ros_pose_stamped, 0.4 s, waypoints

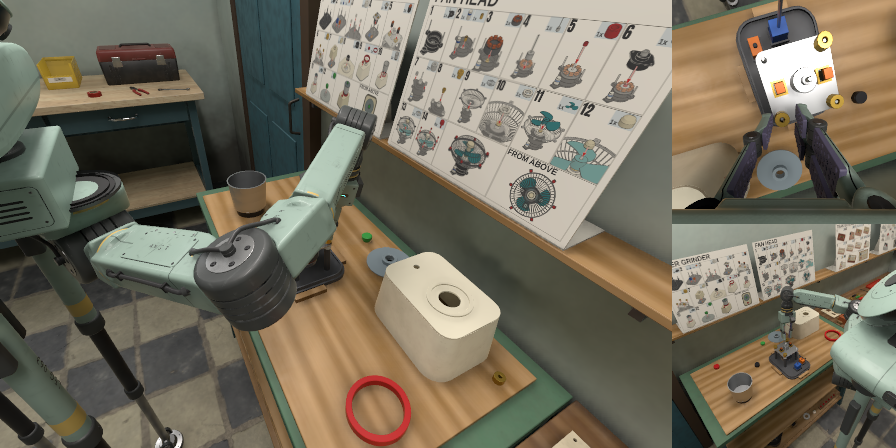R 657 -37 156, -14 14 -98, 29 95 9, 28. Base. Camera 365 -591 615, 40 71 -58, 88 -47 3
pose: {position: {x: 0.6565, y: -0.0370, z: 0.1564}, orientation: {x: -0.141, y: -0.985, z: -0.057, w: 0.081}}
gripper: {position: 0.0281}
base: {forward: 0.0000, left: 0.0000, turn_left: 0.000}

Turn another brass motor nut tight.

pose: {position: {x: 0.6576, y: -0.0371, z: 0.1509}, orientation: {x: 0.232, y: -0.973, z: -0.007, w: 0.004}}
base: {forward: 0.0000, left: -0.0001, turn_left: 0.000}
